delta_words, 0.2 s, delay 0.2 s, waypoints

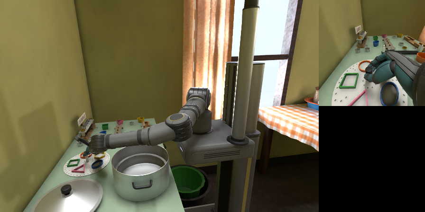R -368 441 728, -71 69 12, 17 0 98, 16, tips 13 26 104, 18 55 105, 4 55 105. Base. Camera 493, -1 29 96, 100 4 0

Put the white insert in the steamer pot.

R up 10 close 16t501512496i499492497m500496498 B500500500
